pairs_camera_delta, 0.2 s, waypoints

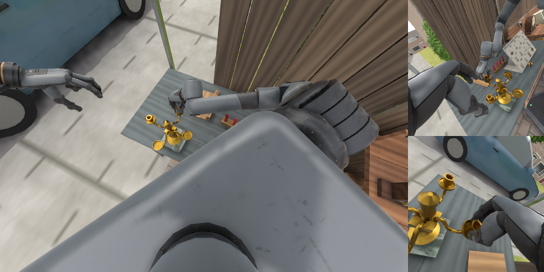R -135 -145 725, 0 41 91, -80 -55 25, 20, tips 17 28 123, 25 65 125, 6 65 124, -14 43 56. L -395 -122 461, 30 44 85, -80 60 -2, 67, tips 17 -5 124, 27 -88 125, 6 -88 125, -13 -41 67. Base. Head -35 69. Camera 832, 0 -36 -93

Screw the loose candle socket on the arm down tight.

R: position x=-2 y=-1 z=+0 rotation rx=+0.5 ry=+10.3 rz=+23.6 grip=-15 thumb thumb_x=+2 thumb_y=+10 thumb_z=-3 index index_x=+0 index_y=-5 index_z=-2 middle middle_x=+0 middle_y=-5 middle_z=-2 ring ring_x=+0 ring_y=+0 ring_z=+0 | L: position x=-1 y=+0 z=+0 grip=+1 thumb thumb_x=+0 thumb_y=+0 thumb_z=+0 index index_x=+0 index_y=+0 index_z=+0 middle middle_x=+0 middle_y=+0 middle_z=+0 ring ring_x=+0 ring_y=+0 ring_z=+0 | base forward=+0 left=+0 turn_left=+0.0
